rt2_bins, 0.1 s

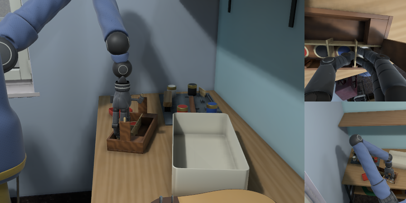R -179 -615 45, -6 7 -100, -66 75 9, 0, tips 0 -11 176, 15 10 177, -15 10 177. Base. Camera -1210 -4 616, 76 -56 -34, -60 -80 -1

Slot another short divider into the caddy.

0 129 128 129 128 128 128 253 128 127 128 128 129 128 128 129 128 128 128 128
